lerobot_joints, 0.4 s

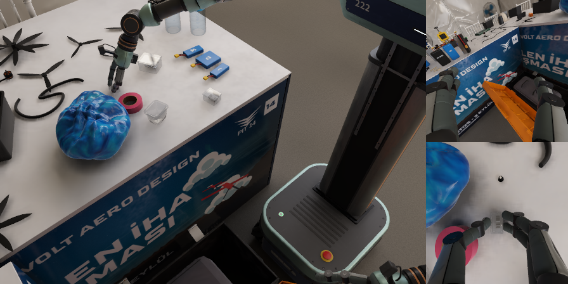R joints 12 48 41 71 -45 68, 476 -686 28, 49 -7 -87, -40 -90 -15, 18, tips 0 -18 145, 12 16 146, -12 16 146. L joints -15 22 90 105 -29 -24, 513 255 89, 83 -48 -29, -56 -74 -36, 126, tips 0 75 145, 12 -74 147, -12 -74 147. Torso joints 765. Camera 826 260 862, -41 -49 -77, -76 65 -1
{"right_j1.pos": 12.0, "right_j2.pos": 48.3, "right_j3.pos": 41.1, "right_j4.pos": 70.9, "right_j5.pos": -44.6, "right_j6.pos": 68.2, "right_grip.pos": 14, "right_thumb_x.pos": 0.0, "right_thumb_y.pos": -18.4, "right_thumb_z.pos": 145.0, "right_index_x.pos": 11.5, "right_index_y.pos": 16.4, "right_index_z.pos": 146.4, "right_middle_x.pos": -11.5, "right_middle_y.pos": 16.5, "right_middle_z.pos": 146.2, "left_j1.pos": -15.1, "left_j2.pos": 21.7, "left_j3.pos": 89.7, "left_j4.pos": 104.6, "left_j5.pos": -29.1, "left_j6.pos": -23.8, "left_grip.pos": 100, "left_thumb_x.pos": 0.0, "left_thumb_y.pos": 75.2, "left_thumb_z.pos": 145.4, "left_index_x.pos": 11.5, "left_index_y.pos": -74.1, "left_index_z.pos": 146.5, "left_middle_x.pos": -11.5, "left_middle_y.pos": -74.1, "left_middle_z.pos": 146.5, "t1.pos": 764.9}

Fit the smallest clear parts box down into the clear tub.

{"right_j1.pos": -3.9, "right_j2.pos": 55.4, "right_j3.pos": 67.3, "right_j4.pos": 56.0, "right_j5.pos": -42.8, "right_j6.pos": 93.3, "right_grip.pos": 2, "right_thumb_x.pos": 0.0, "right_thumb_y.pos": -11.1, "right_thumb_z.pos": 142.6, "right_index_x.pos": 11.5, "right_index_y.pos": 10.1, "right_index_z.pos": 144.4, "right_middle_x.pos": -11.5, "right_middle_y.pos": 10.5, "right_middle_z.pos": 144.2, "left_j1.pos": -15.1, "left_j2.pos": 21.7, "left_j3.pos": 89.6, "left_j4.pos": 104.7, "left_j5.pos": -29.1, "left_j6.pos": -23.8, "left_grip.pos": 100, "left_thumb_x.pos": 0.0, "left_thumb_y.pos": 75.2, "left_thumb_z.pos": 145.4, "left_index_x.pos": 11.5, "left_index_y.pos": -74.1, "left_index_z.pos": 146.5, "left_middle_x.pos": -11.5, "left_middle_y.pos": -74.1, "left_middle_z.pos": 146.5, "t1.pos": 764.9}
